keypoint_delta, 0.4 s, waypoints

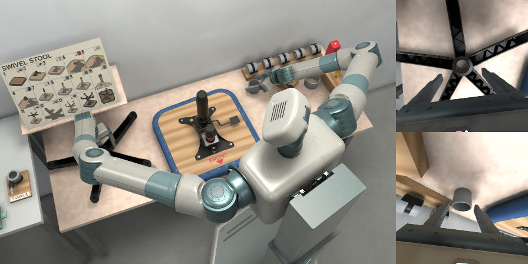R 203 1736 1252, -52 77 37, -59 -1 -81, 76. L -500 1693 869, 0 100 0, 81 0 58, 122. Base. Camera 1784, -3 87 49, 100 4 0

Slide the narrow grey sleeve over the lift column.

R501523500501499500500499500 L500500500 B500500500
